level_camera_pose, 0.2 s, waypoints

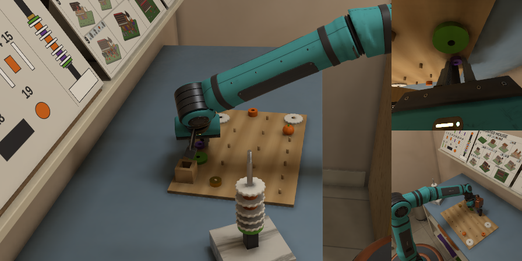R -39 717 1118, 0 82 57, -100 0 -1, 25. Camera 1564, -4 52 85, 100 7 0
R490679530500582557400500499025

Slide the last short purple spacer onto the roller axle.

R490674529499582557400500498000
